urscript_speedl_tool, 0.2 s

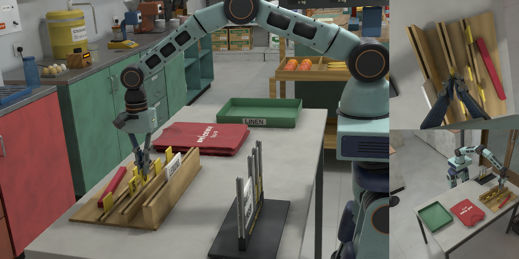R -195 568 1309, 0 100 -2, -95 0 31, 5. Base. Camera 1498, -2 33 94, 100 7 0

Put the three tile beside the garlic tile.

speedl(in_tool([0.009, -0.029, -0.160, 0.00, 0.00, 0.00]), a=5)
rq_move(255)
set_base([0.000, 0.000, 0.00])
